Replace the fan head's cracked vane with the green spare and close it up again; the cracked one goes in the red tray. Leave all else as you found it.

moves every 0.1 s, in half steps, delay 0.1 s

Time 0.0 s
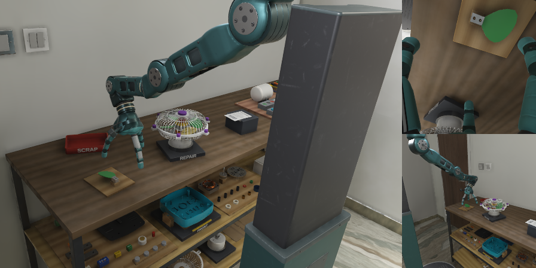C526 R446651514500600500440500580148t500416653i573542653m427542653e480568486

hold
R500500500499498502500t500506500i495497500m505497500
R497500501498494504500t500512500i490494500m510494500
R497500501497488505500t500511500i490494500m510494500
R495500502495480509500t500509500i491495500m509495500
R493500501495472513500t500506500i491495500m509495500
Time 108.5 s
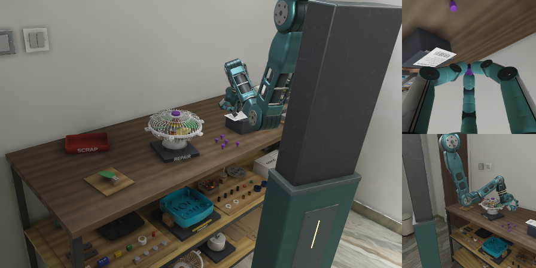C526 R539634601477575562418451529008t500488652i511506652m489506652e559605511

R533506510457432449500t499520488i476488483m526484480
R531504505451436455500t499520488i476488483m526484480
R527506500449442459500t499520488i476488483m526484480
R521520497455452466500t499520488i476488483m526484480
R514542494465464476500t499520488i476488483m526484480
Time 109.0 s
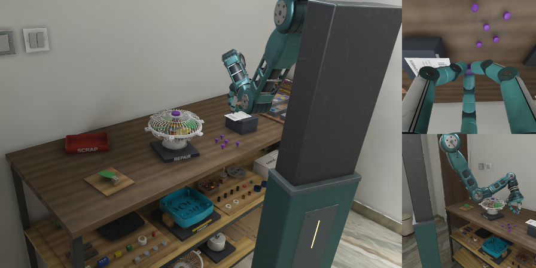C526 R548637601492599514402494483008t500488652i511506652m489506652e555599529

R510570494480480487500t499520488i476488483m526484480
R504590497492492494500t499520488i476488483m526484480
R501594498t499520488i476488483m526484480
R499586497t499520488i476488483m526484480
R500568500t499520488i476488483m526484480
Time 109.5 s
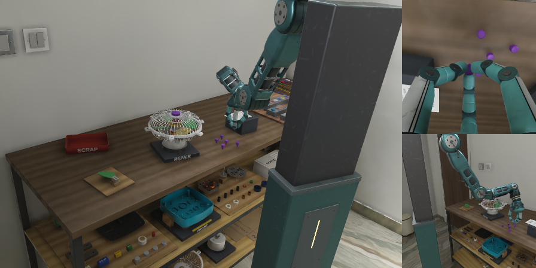C526 R550657600500600499404500471008t500488652i511506652m489506652e553597533

R500550500t499520488i476488483m526484480
R500532500t499520488i476488483m526484480
R500522500t499520488i476488483m526484480
R499514502t499520488i476488483m526484480
R500512500t499520488i476488483m526484480
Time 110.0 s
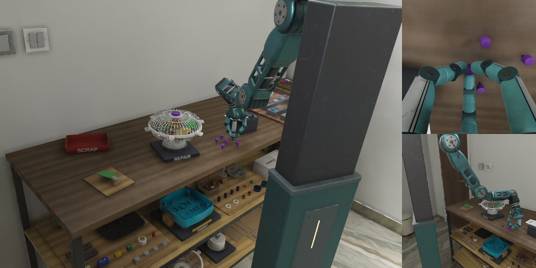C526 R550668600500600500404500471008t500488652i511506652m489506652e553596534

R500508500t499520488i476488483m526484480
R500506500t499520488i476488483m526484480
Rt499520488i476488483m526484480
Rt499520488i476488483m526484480
R500502500t499520488i476488483m526484480
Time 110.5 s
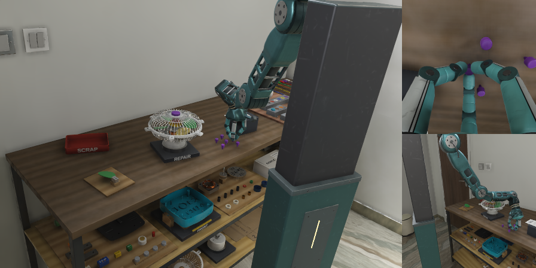C526 R550670600500600500404500471008t500488652i511506652m489506652e553596534

Rt499520488i476488483m526483480
Rt499520488i476488483m526483480
Rt499520488i476488483m526483480
Rt499515492i481491488m520487486
Rt500505498i493497497m507495496
Rt500499500i501500500m499500500
Rt500499500
Rt500498500i501501500m499501500
Rt500498500i502501500m499501500
Rt500495500i504502500m496502500
R500500500i505503500m496502500
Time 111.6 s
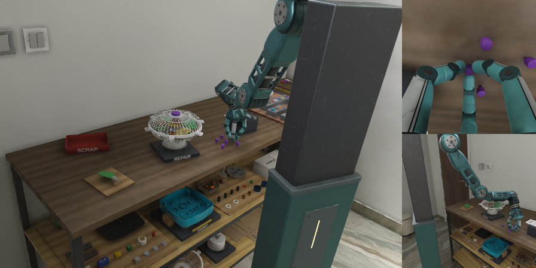C526 R550670600500600500404500471013t500485653i513507652m487508653e553596534

Ri503502500
hold
hold
hold
hold
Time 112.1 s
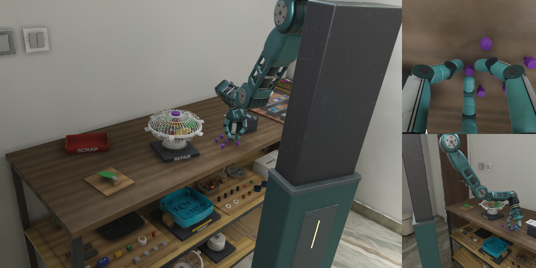C526 R550670600500600500404500471022t500481653i517510652m483510653e553596534

R500498500
hold
hold
hold
R500490500
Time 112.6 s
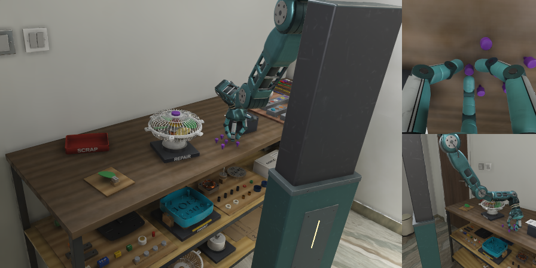C526 R550670600500600500404500471022t500481653i517510652m483510653e553596534

R500478500
R500470500
R500472500
R500500500
R501528498
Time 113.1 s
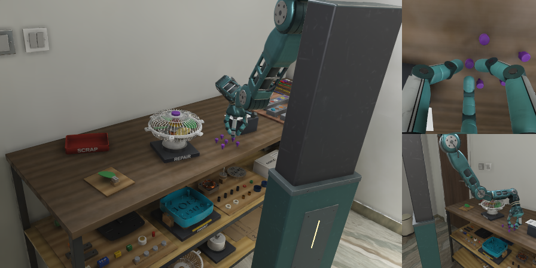C526 R550664600500600500404500471022t500481653i517510652m483510653e553596533

R500526500
R499510502
hold
hold
Rt500499500
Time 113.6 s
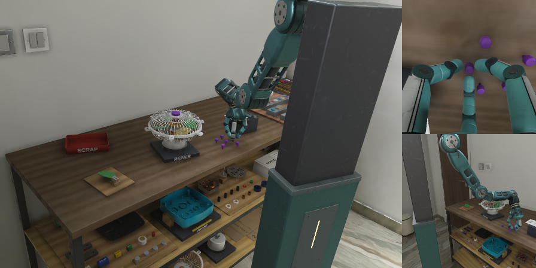C526 R550668600500600500404500471022t500481653i517510652m483510653e553596534

Rt500490503i508505503m492504503
Rt500470506i526515506m474515506
Rt500453504i544526504m456525503
Rt500447497i547527498m453527497
Ri533519494m467519494
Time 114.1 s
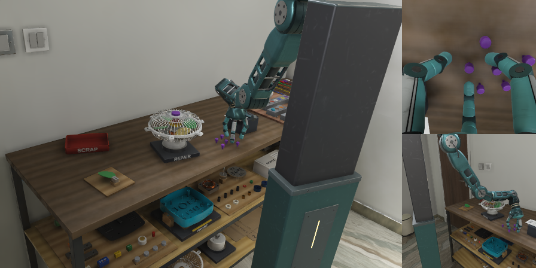C526 R550668600500600500404500471076t500453659i540523659m460523659e553596534

Rt500481494
hold
Rt500498499
hold
R500496500
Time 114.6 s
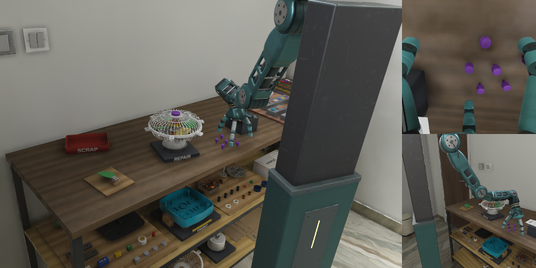C526 R550668600500600500404500471148t500416652i572542653m428542653e553596534

R500488500
R500484500
R501482498
R500488500
R500494500
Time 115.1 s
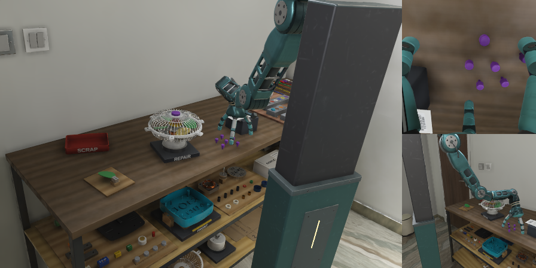C526 R550665600500600500404500471148t500415652i573542653m428542653e553596533

hold
hold
R500498500t500501500
R500486500t500507500i495497500m505497500
R500470500502498501500t500512500i490494500m510495500
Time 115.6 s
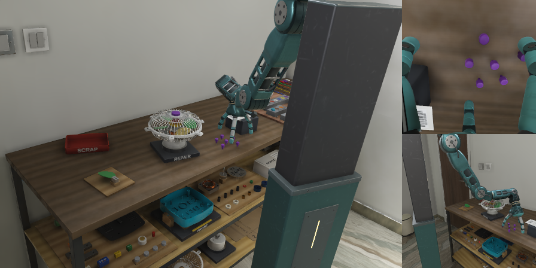C526 R550664600500600500404500471148t500416652i572542653m428542653e553596533

R500444500504498500500t500512500i490494500
R501420498504498500500t500509500i491495500m508495499
R501400498504496500500t500506500i491495500m508495499
R501392498504496500500t500504500i491495500m509495500
R498390499505496498500t500505500i491495500m510494500
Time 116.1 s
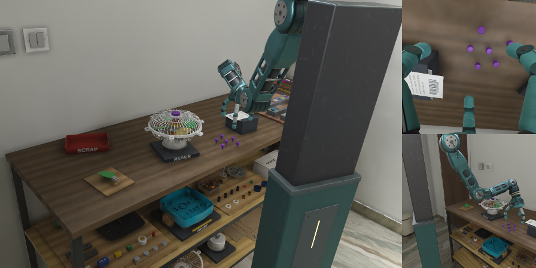C526 R550644600500600504405501468117t500432653i557533653m442533653e554598530

R497392501506498501500t500506500i491495500m510494500
R492408503514504507500t500508500i491495500m510494500
R485426503524512514500t500508500i490494500m510494500
R471456499538526526500t500508500i490494499m510494498
R461478498549538541500t500508500i490494495m510494494
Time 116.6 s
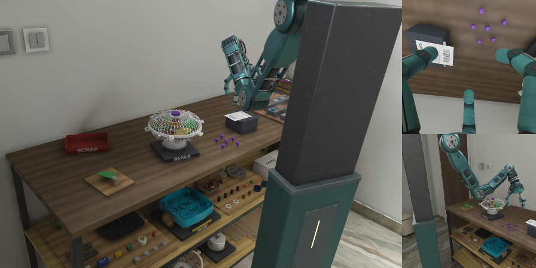C526 R547620601493598520404498473088t500442653i544525653m457525653e553597532

R451492491552548551500t500508500i490494489m510494489
R445494485549554558500t500509500i489494485m511494486
R440494481543558565500t500512494i492495489m504498494
R439492478534560569500t500512490i497498494m503498495
R438492475525562574500t500511486i498499498m502499497
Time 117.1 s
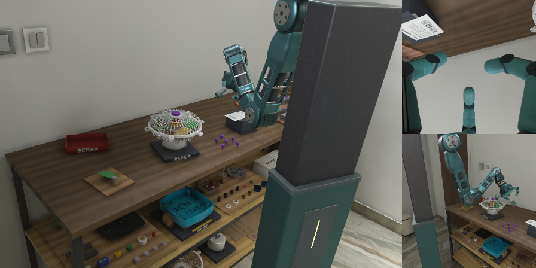C526 R532617598471568567412453510055t500458650i528516638m471517639e557604514

R438492473516564573500t500510492m502499498
R436492472508566573500t500508499i492495496m507496495
R436494472500566574500t500499501i499500500m501500500
R436496472492568572500t500500496
R438498473484570571500t500500497i501501501m500500501
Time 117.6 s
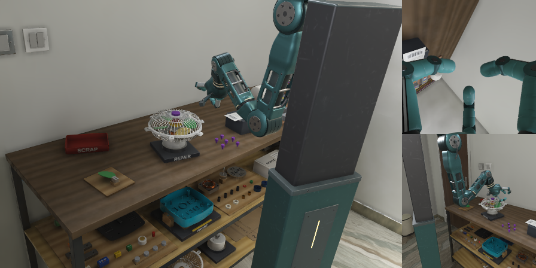C526 R516614591482544588477411540041t500468641i524514635m476514635e558606503

R441500475479570568500t500505498i494496497m507496497
R444500474475570563500t500501499i501501500m499501500
R447502473469572561500
R448502474466574559500t500498499
R451504473461574554500
